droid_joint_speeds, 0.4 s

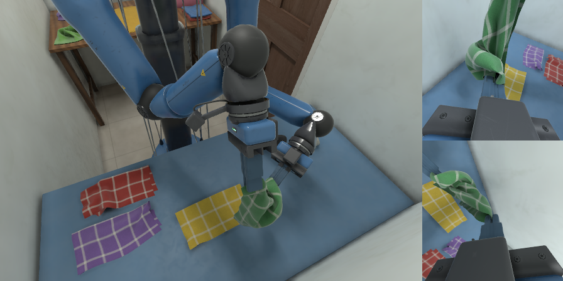R joints -37 30 110 -23 -111 -63, 562 42 1095, 57 -4 -82, 82 -5 57, 2. L joints 17 2 100 63 -85 -74, 529 142 931, 42 -80 -42, -88 -47 0, 2. Torso joints 692. Base. Camera 694 -95 1444, -57 22 -79, 33 94 2

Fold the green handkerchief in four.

[0.00, 0.00, 0.00, 0.00, 0.00, 0.00, 1.00, 0.00, 0.00, -0.01, 0.01, 0.01, 0.00, 0.72, 0.000, 0.000, 0.000, 0.000]
